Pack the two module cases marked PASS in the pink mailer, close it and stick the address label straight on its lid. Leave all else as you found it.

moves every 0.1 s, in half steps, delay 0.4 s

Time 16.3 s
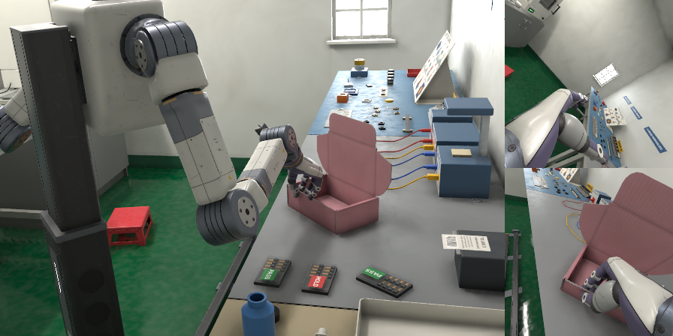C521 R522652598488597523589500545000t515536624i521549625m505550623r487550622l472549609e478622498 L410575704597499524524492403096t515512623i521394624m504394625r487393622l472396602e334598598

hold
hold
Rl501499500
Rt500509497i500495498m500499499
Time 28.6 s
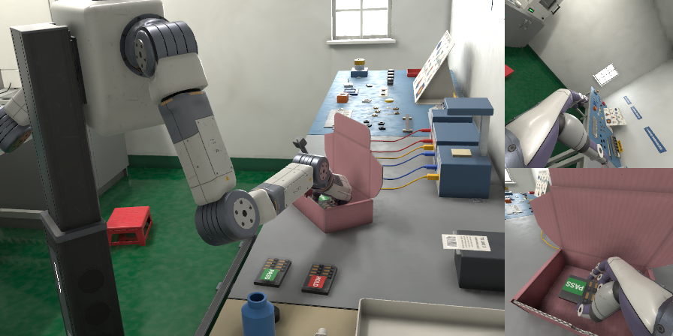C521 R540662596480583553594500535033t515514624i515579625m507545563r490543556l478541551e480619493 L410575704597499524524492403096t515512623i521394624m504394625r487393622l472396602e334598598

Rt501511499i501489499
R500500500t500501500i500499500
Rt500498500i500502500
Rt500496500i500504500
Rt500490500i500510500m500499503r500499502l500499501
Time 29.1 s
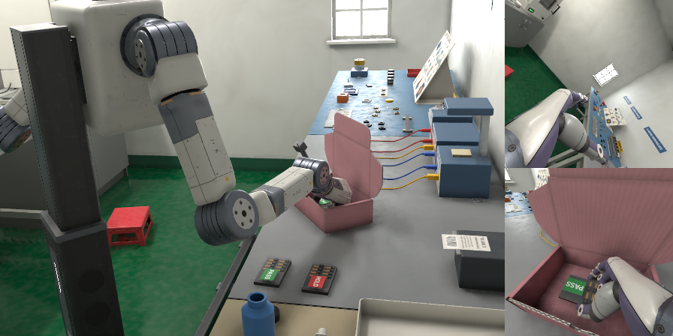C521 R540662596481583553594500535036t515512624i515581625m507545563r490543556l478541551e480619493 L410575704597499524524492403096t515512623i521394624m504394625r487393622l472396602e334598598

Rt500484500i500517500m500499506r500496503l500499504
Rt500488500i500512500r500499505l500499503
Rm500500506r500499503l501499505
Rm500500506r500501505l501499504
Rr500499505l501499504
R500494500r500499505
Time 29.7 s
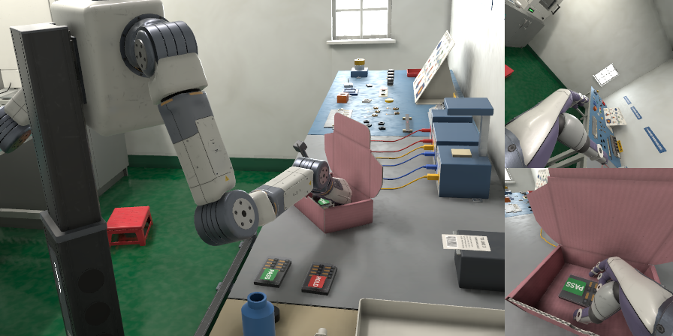C521 R540662596481583553594500535058t515497625i515596626m507544568r490541560l478540554e480619493 L410575704597499524524492403096t515512623i521394624m504394625r487393622l472396602e334598598

R500482500m500500501r500500502l500500502
R500460500r500500501l500500501
R500438500t500501500
R500424498498494498500
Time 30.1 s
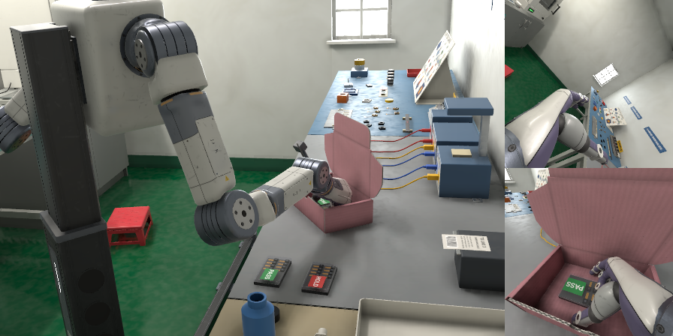C521 R540662596481583552594500535058t515497625i515596626m507544573r490540565l479539559e480619493 L410575704597499524524492403096t515512623i521394624m504394625r487393622l472396602e334598598

R497424495496486499500
R493434487491474498500
R486446476487460497500
R480462466483448496500
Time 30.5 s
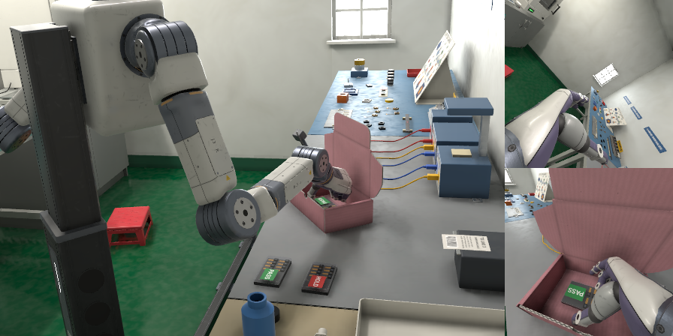C521 R540649595480584551593500537058t515498625i515596626m507544574r490540566l479539560e482618491 L410575704597499524524492403096t515512623i521394624m504394625r487393622l472396602e334598598

R476472456478442495500
R472482451478440495500
R469486446478438495500
R466492440478438495500
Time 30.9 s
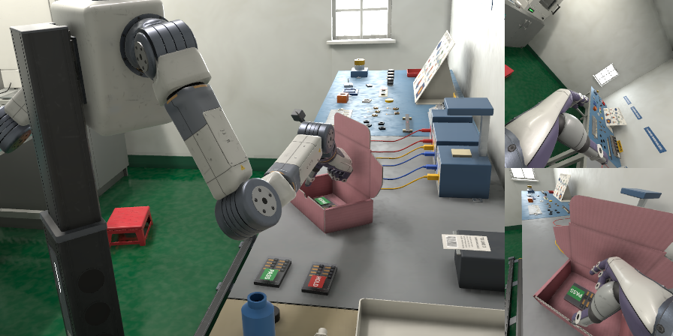C521 R537640591471588538582502558057t515498625i515596626m506544574r490540566l479539560e495609484 L410575704597499524524492403096t515512623i521394624m504394625r487393622l472396602e334598598

R463496435478436495500
R460502431478438495500
R460504431478440495500
R459508427479438497500
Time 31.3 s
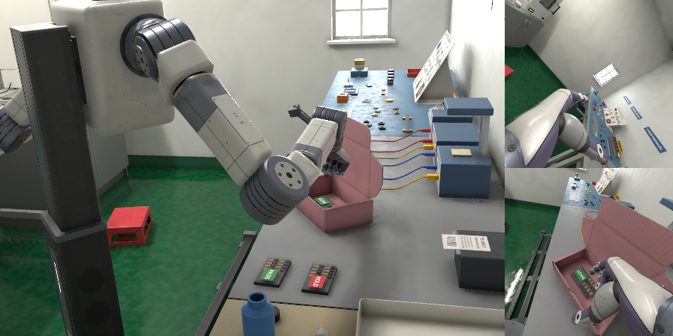C521 R531637579465593510551510585057t515498625i515596626m506544574r490540566l479539560e505597477 L410575704597499524524492403096t515512623i521394624m504394625r487393622l472396602e334598598

R458512425481438498500
R460516425486438503500
R460520425490438509500
R463522426493440516500
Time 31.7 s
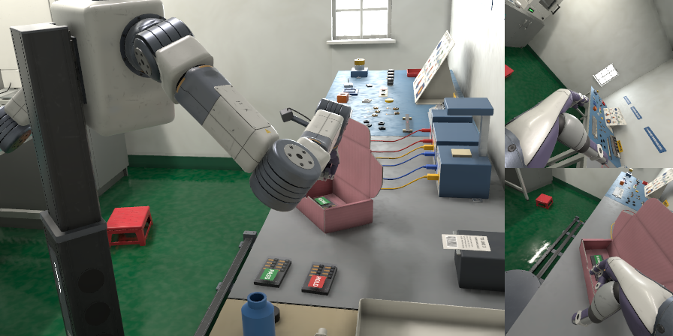C521 R522638562472594479507524597057t515498625i515596626m506544574r490540566l479539560e509589472 L410575704597499524524492403096t515512623i521394624m504394625r487393622l472396602e334598598

R463522428497440523500
R466524430500440527500
R468526433502440528500
R469528437502440528500
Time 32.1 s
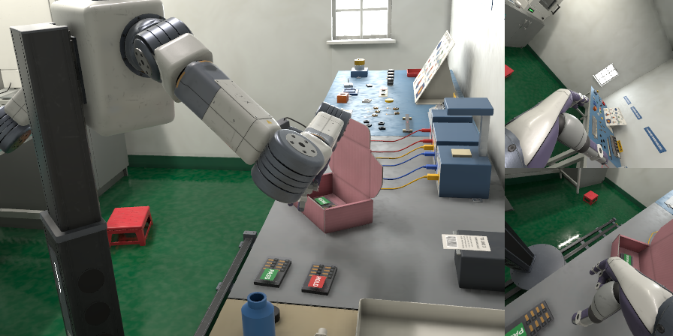C521 R514642546478590463465528589057t515498625i515596626m506544574r490540566l479539560e509584468 L410575704597499524524492403096t515512623i521394624m504394625r487393622l472396602e334598598

R470530441500440529500
R473530447500444527500
R475530452502446526500
R481524461501454522500
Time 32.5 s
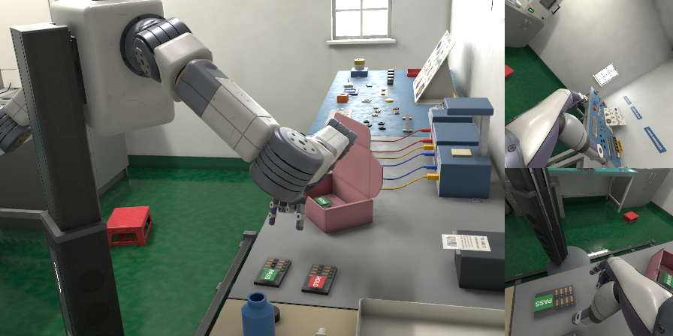C521 R507647532478586455427517566057t515498625i515596626m507544574r490540566l479539560e509584467 L410575704597499524524492403096t515512623i521394624m504394625r487393622l472396602e334598598

R486518474499468515500
R493510485500482508500
R497504495501492504500
hold
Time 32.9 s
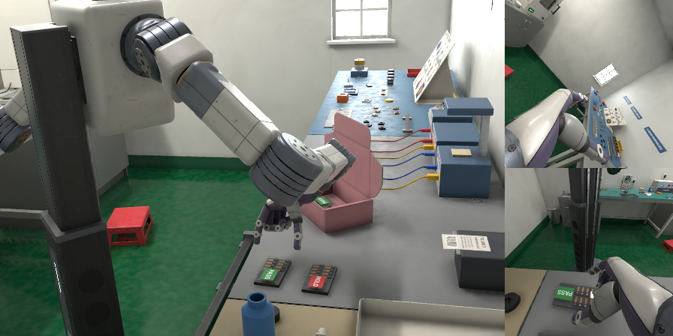C521 R503652523481583448407502537057t515498625i515596626m506544574r490540566l479539560e509588471 L410575704597499524524492403096t515512623i521394624m504394625r487393622l472396602e334598598

R500500500
hold
hold
R500506498t500504500i500496500
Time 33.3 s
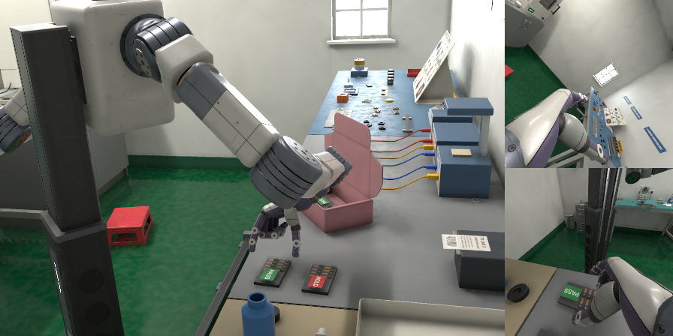C521 R502653522482583447405500532057t515498625i515596626m507544574r490540566l479539560e509589472 L410575704597499524524492403096t515512623i521394624m504394625r487393622l472396602e334598598

R499514496
R497526495t500504500i500496500
R496534493
R496536493t500508501i501492501m500500499r500500499l500500499
R498534492t499503500i500497500m500500501r499500500l501500500
R499524494t500510500i500490500m500500498r500500498l500500498
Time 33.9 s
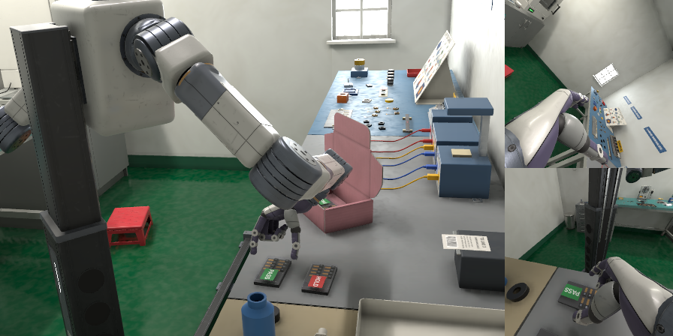C521 R502656521482583447405500532051t515502625i515592626m507544574r490540566l479539560e508590472 L410575704597499524524492403096t515512623i521394624m504394625r487393622l472396602e334598598

R499514496t500500499i500499500m500500501r500500501l501500500
R500506500t500496499i500504499l500500501
hold
Rt500496500
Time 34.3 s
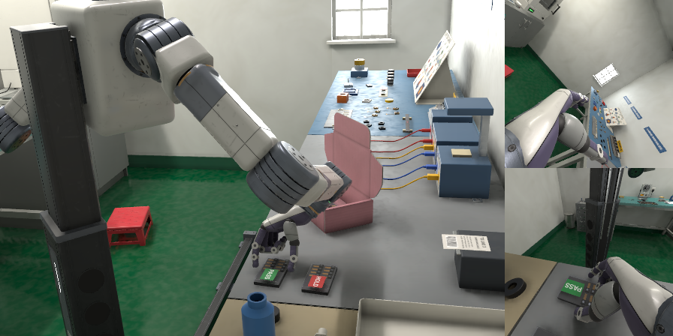C521 R501663520482583447405500532040t515509625i515584626m507544573r490540565l479539559e507592473 L410575704597499524524492403096t515512623i521394624m504394625r487393622l472396602e334598598

hold
hold
Rt500513500i500486500
Rt500512500
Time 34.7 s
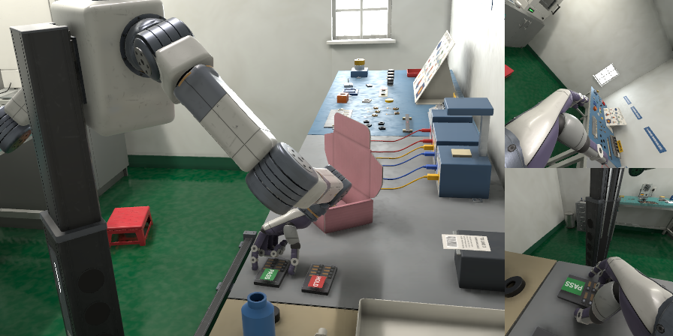C521 R501663520482583447405500532048t515503624i515590625m506544574r490540566l479539560e507592473 L410575704597499524524492403096t515512623i521394624m504394625r487393622l472396602e334598598

Rt500511500i500493500
Rt500499500
Rt501506500i501492500m500500499r500500499l500500499
Rt501513498i502483498m500500497r500500497l501500497
Rt501520497i502479497
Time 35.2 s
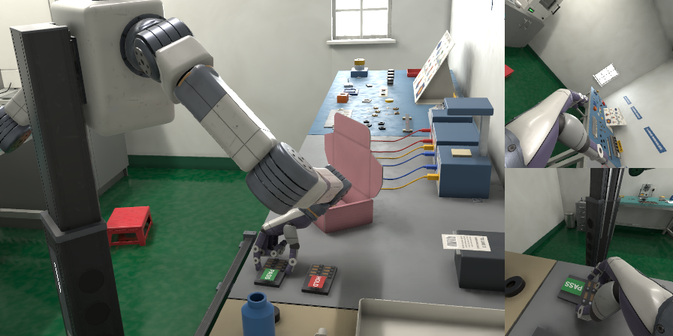C521 R501663520482583447405500532035t515512625i515581625m506544574r490540566l479539560e507592473 L410575704597499524524492403096t515512623i521394624m504394625r487393622l472396602e334598598

Rm500500497r500500497
R500498500t501522497i502479496m500500497r500500497l501500497
R500490500m500500497
R500476502500504500500m500500497r500500497
R503460505500510500500m500500497r500500497l500500498
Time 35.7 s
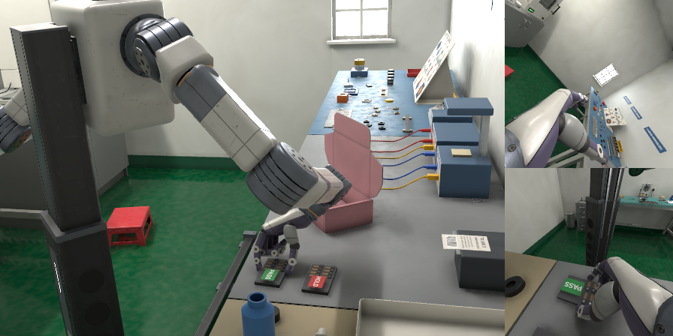C521 R501663520482583447405500532033t515513624i515578625m507544571r490540563l479539557e507592473 L410575704597499524524492403096t515512623i521394624m504394625r487393622l472396602e334598598

R509452514500522500500
R518450527500540500500m500500497r500501497l500500498
R525454537500554500500
R532456548500564500500m500500497l500501499
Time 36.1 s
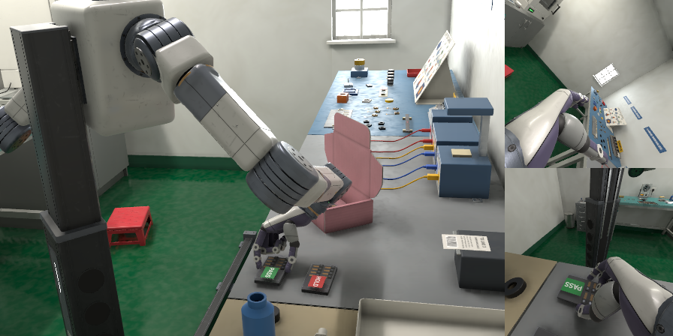C521 R501660520481583448406500534033t515513625i516578625m507544568r490540560l479539555e507590471 L410575704597499524524492403096t515512623i521394624m504394625r487393622l472396602e334598598

R533462556500566500500
R537466561500568500500m500501498r499501499l500501499
R540468569500568500500
R544470574500568500500
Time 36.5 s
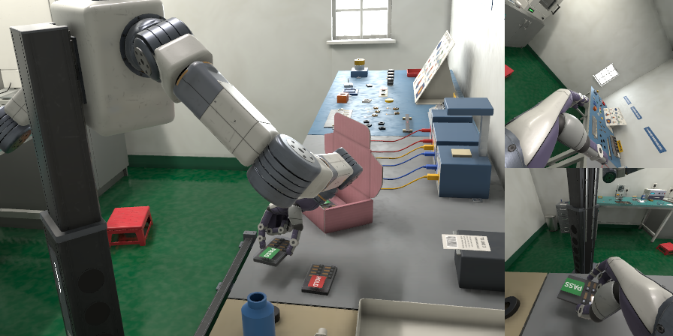C521 R505650526467583455419500559033t515513625i516578625m507544565r491541557l479539552e508586468 L410575704597499524524492403096t515512623i521394624m504394625r487393622l472396602e334598598

R543474579500568500500t502521497r500502499l500501499
R543478582500570500500
R544482586500570500500
R544486586502568500500
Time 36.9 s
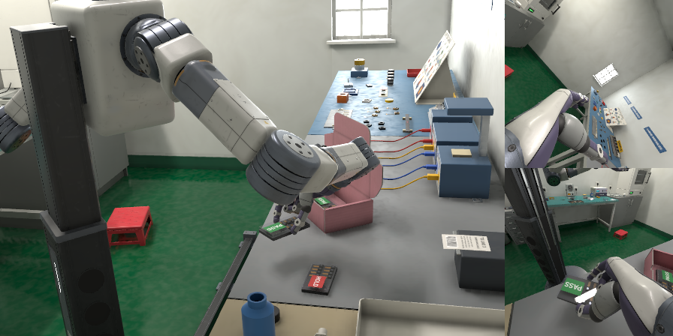C521 R512643540450583475455500589033t515513625i516578625m507545562r490541557l479540551e507585466 L410575704597499524524492403096t515512623i521394624m504394625r487393622l472396602e334598598

R545488588502568500500
R545494588500568498500
R542498587500568498500
R540504587500570498500
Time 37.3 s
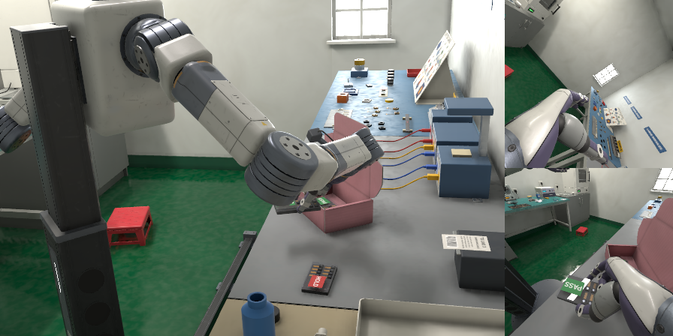C521 R522639560444583504508501600034t515513625i516578625m507545562r490543556l478541551e506586466 L410575704597499524524492403096t515512623i521394624m504394625r487393622l472396602e334598598

R537510582500570498500
R532514577502568498500
R527520566502566498500
R523524556502564498500
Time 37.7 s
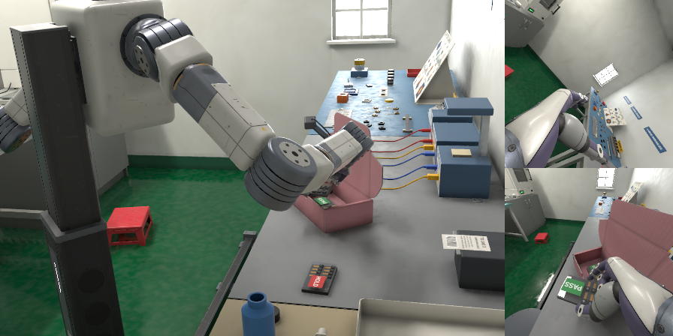C521 R530638576450583526547501588034t515513625i516578625m507545562r490543556l478541551e506590470 L410575704597499524524492403096t515512623i521394624m504394625r487393622l472396602e334598598

R518526541500556498500
R512520526500540498500
R507512513498524498500
R503506505
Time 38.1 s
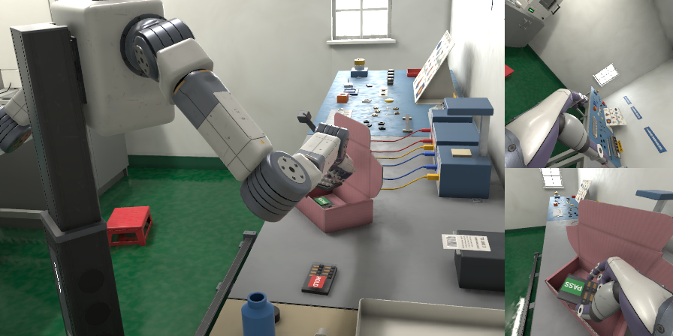C521 R537641591467582546582501558034t515513625i516578625m507545562r490543556l478541551e500603479 L410575704597499524524492403096t515512623i521394624m504394625r487393622l472396602e334598598

R500504502500504498500t503522496i501479496
hold
hold
hold
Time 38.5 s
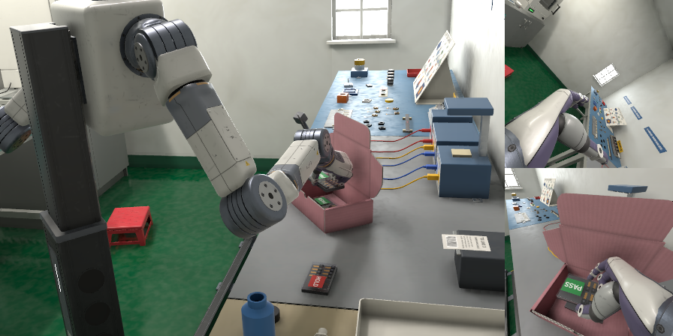C521 R540644596479583552593501536034t515513625i516578625m507545562r490543556l478541551e493611486 L410575704597499524524492403096t515512623i521394624m504394625r487393622l472396602e334598598

R500508500t501521497
R500522500
R498540500
R500552500
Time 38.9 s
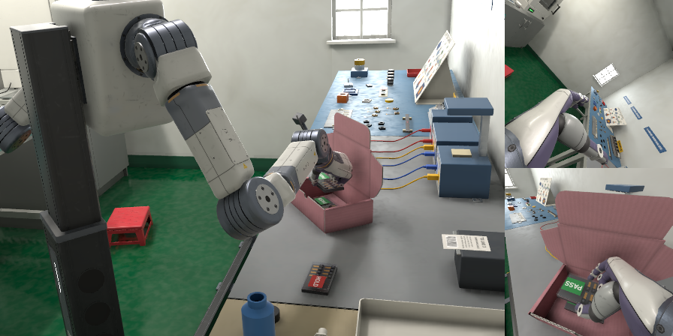C521 R540644596481583553594500535033t517513624i514578625m507545562r490543556l478541551e492612486 L410575704597499524524492403096t515512623i521394624m504394625r487393622l472396602e334598598

R498554500t500521496
R500546498
R500532498
R500518500
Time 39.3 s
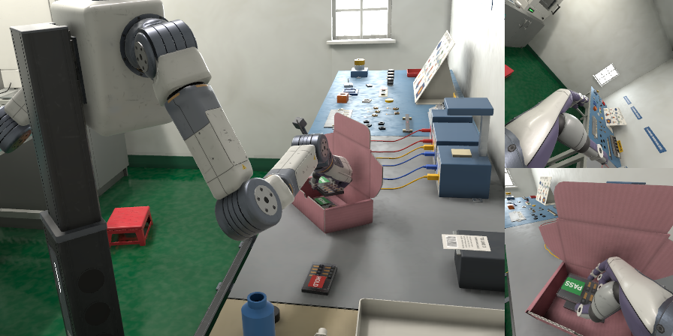C521 R540650596481583553594500535033t517513625i514578625m507545562r490543556l478541551e490613487 L410575704597499524524492403096t515512623i521394624m504394625r487393622l472396602e334598598

hold
R500502500t499521497i503479496
hold
hold
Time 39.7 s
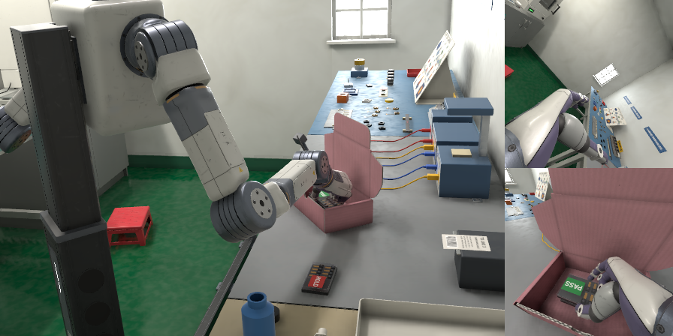C521 R540658596480583553594500535033t516513624i514578625m507545562r490543556l478541551e488614488 L410575704597499524524492403096t515512623i521394624m504394625r487393622l472396602e334598598

Lm500501500
Li498500500m500515500r500508501l500501501
Li496500500m500547485r500538496l502520507
Li495500500m501555465r502563471l505552498
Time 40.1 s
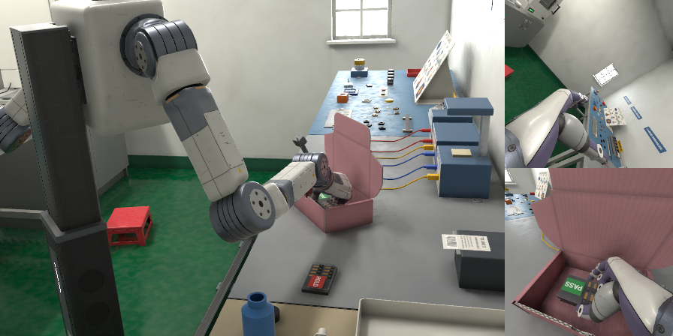C521 R540659596481583553594500535034t515513624i515578625m507545562r490543556l478541551e488614488 L410575704597499524524492403096t515512623i521394624m504394625r487393622l472396602e334598598

Lm502542453r502554450l507563471
Li498500500m502518464r502527451l505542452
Lr501505473l502513461
Ll500500482
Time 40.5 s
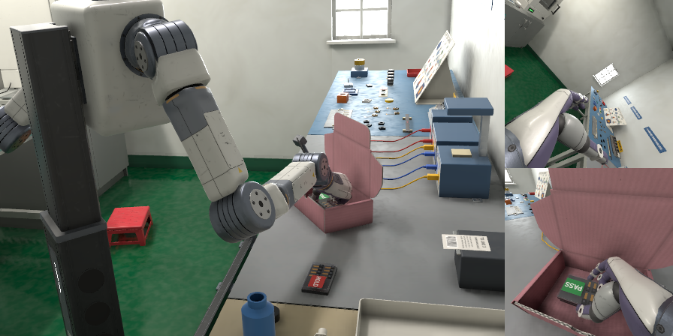C521 R540659596481583553594500535034t514513624i515578625m507545562r490543556l478541551e488614488 L410575704597499524524492403086t515512623i518395624m504427619r487419621l473408607e334598598

Lr501500498
Rt501511499i501489499 Lt500489501i500511501m500500499r500500498l501500498
Rt501500500i500499500
Rt500498500i500502500 Lt500486501i500513501
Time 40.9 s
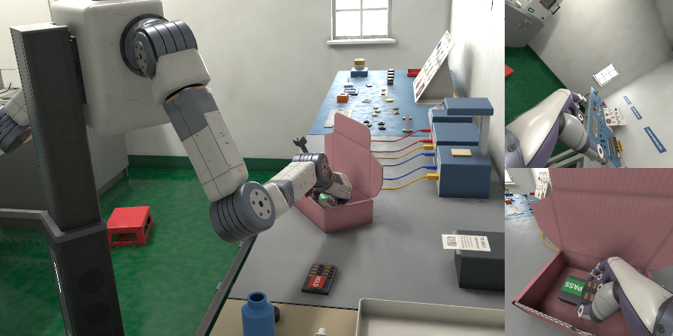C521 R540659596481583553594500535034t514513624i515578625m507545562r490543556l478541551e488614488 L410575704597499524524492403072t515512623i516395624m506456575r490460568l478461562e334598598

Rt500496500i500504500 Lt500488500i500513500
Rt500492500i500509500m500499503r500499502l500499501 Lt500487500i500513500
Ri500509500m500499506r500497503l501498505 Lt500487500i500512500
Rt500497500i500505500m500500507r500499505l500499504 Lt500488500i500512500
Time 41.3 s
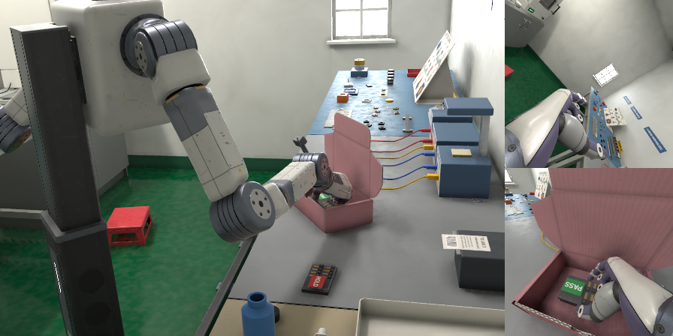C521 R540659596481583553594500535036t515511624i515580625m507545562r490543556l478541551e488614488 L410575704597499524524492403054t515501624i516406625m506456574r490460566l479461560e334598598

Rm500500506r500499503l500499503 Lt500490500i500506500
Rm500500506r500501505l500499505 Lt500492500i500505500
Rr500499505 Lt500498500i500503500
Rr500499505 Lt500501500i499500500
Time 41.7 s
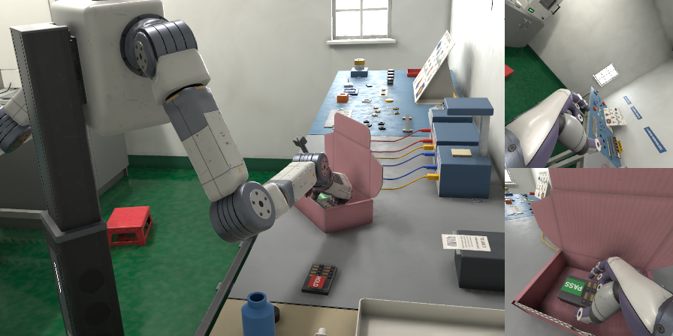C521 R540659596481583553594500535047t515504624i515589625m507544568r490541559l478540554e488614488 L410575704597499524524492403031t515485624i516423625m506456574r490460566l479461560e334598598

Lt500494499i500508499m500500499r500499499l500500499
Lt500499500i500501500m500500501r500499500l500499500
Lt501492499i501508499m500500499r500500499l500500499
R500494500 L506504501500502500500t500501500i500498500m500500501r500500501l500500501
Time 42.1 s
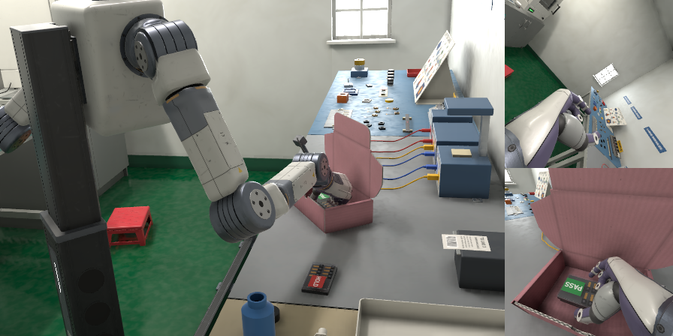C521 R540659596481583553594500535046t515505624i515588625m507544573r490541564l478539559e488614488 L410575704597499524524492403022t515479625i516427625m506457574r490460566l479461560e334598598

R500480500 L516512500498508500500i499498500
R500460498 L533526501497516503500
R499436496500502500500 L553538498495526505500e492500545
R499424486502508500500 L572546494494534508500e505516556
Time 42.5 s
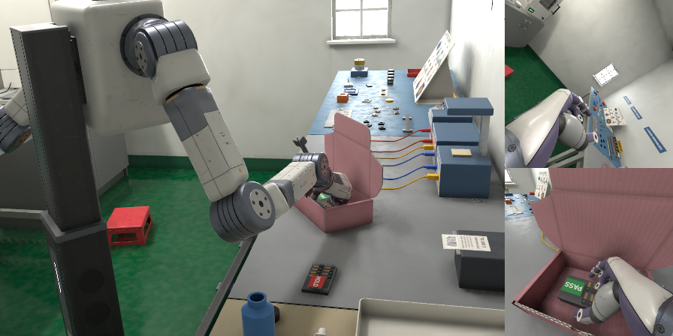C521 R540659596481583553594500535046t515505624i515588625m507544574r490540566l478539559e488614488 L410575704597499524524492403015t515475624i516432625m506457574r490460566l479461559e334598598

R499424467504516501500 L585542487494538508500
R500432447508524500500 L593538477492538508500
R504442429512530499500 L595530468492538508500
R510450420514536499500 L597524459492538508500
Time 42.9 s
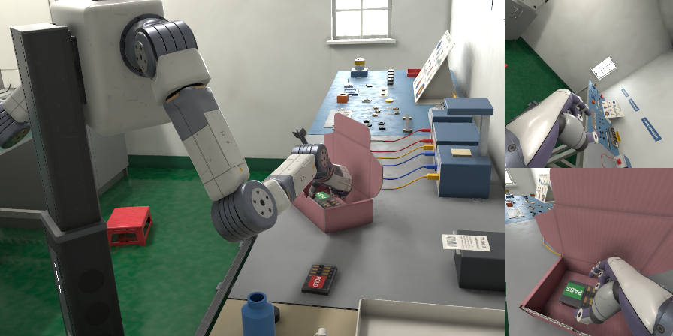C521 R540647595482583554595499533046t515505624i515588625m507544574r490540566l478539559e489613486 L420582703600503508508489401019t515477624i515429625m506457575r490460567l479461560e333598606

R520458417515538501500 L596518455492538508500
R533464419515538501500 L598514453494538508500
R547472419514538499500 L599508449494536508500
R558480421514538499500e462500488 L598504443500532508500
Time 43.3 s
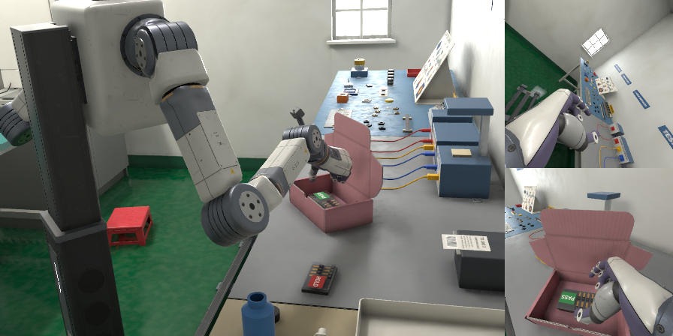C521 R541634582494578562599498513046t515505624i515588625m507544574r490540566l478539559e480612477 L440589696598508481482483403019t515477624i515429625m506457575r490460567l479461560e334599622

R569486423512538499500e475504498 L597500439506528509500
R576494429512536499500e486510511 L594496435514524509500
R581504441512534499500e494518526 L594494434521520510500
R572508457510528500500e499520531 L593492430527516510500
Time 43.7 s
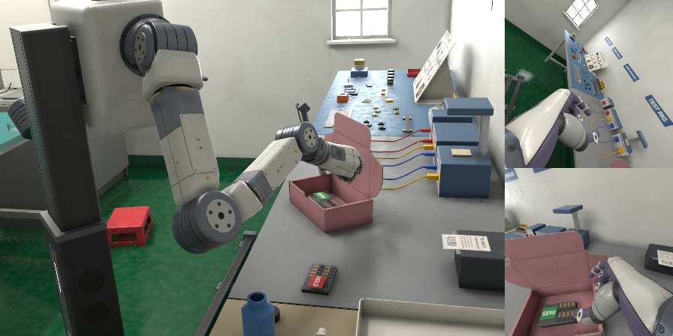C521 R549628568509572568599497489046t515505624i515588625m507544574r490540566l478539559e470611472 L457591686591510459462478410019t515477624i515429625m506457575r490460567l479461560e339600639

R552508476508522500500e503518530 L593490430529516510500
R528506489504512499500e501512522 L590490428529516510500
Re499506513 L588490429529516510500
R502500500500502500500 L586490427527514510500
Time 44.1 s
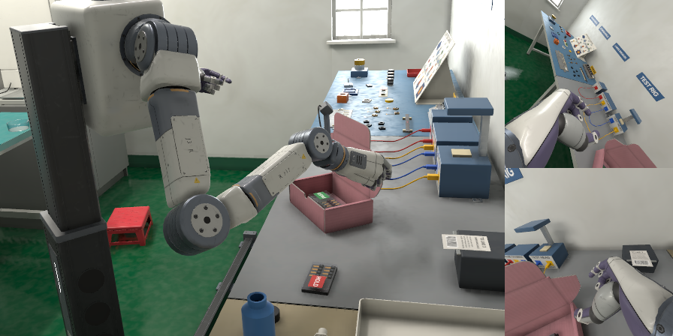C521 R565627554526566570594499466046t515505624i515588625m507544574r490540566l478539559e468614475 L476591672582521447449485415019t515477624i515429625m506457575r490460567l479461560e351604652

L587490425527514510500
L587492423528514508500
L589492422528516508500
L587494421529516510500
